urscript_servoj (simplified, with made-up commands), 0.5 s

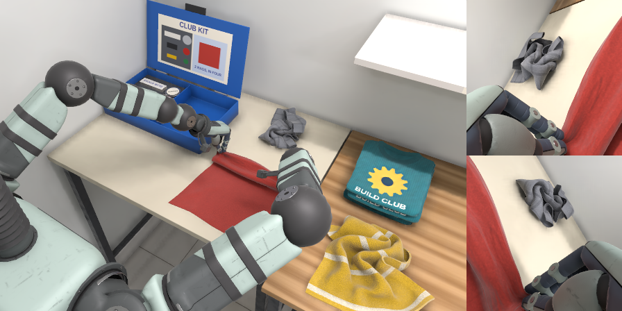R joints 119 32 38 84 23 -3 -50, 640 -212 55, 5 1 -100, 95 32 5, 0, tips 13 32 105, 19 41 105, 4 39 105, -11 39 102. L joints 124 -6 22 80 11 -3 -10, 642 23 56, 7 -3 -100, -95 30 -8, 0, tips 13 -32 105, 18 -41 105, 7 -41 106, -10 -38 102. Torso joints 638. Base. Camera -36 -469 853, 59 40 -70, 55 -84 -1
right: servoj([2.0783, 0.5613, 0.6655, 1.4743, 0.4058, -0.0547, -0.8776])
right: rq_move(255)
right: set_thumb([0.013, 0.032, 0.105])
right: set_index([0.019, 0.041, 0.105])
right: set_middle([0.004, 0.039, 0.105])
right: set_ring([-0.011, 0.039, 0.102])
left: servoj([2.1566, -0.1047, 0.3836, 1.3877, 0.1889, -0.0438, -0.1779])
left: rq_move(255)
left: set_thumb([0.013, -0.032, 0.105])
left: set_index([0.018, -0.041, 0.105])
left: set_middle([0.007, -0.041, 0.106])
left: set_ring([-0.010, -0.038, 0.102])
set_torso([0.638])
set_base([0.000, 0.000, 0.0000])

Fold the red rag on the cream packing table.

right: servoj([2.3372, 0.9017, 0.6080, 2.0994, 0.4168, 0.3411, -0.9166])
right: set_thumb([0.016, 0.060, 0.090])
right: set_index([0.015, 0.023, 0.097])
right: set_middle([0.004, 0.031, 0.100])
right: set_ring([-0.011, 0.038, 0.102])
left: servoj([2.4501, -0.0559, 0.4674, 2.0137, 0.2475, 0.4225, -0.0213])
left: set_thumb([0.016, -0.064, 0.089])
left: set_index([0.015, -0.023, 0.096])
left: set_middle([0.004, -0.031, 0.101])
left: set_ring([-0.010, -0.039, 0.102])
set_torso([0.640])
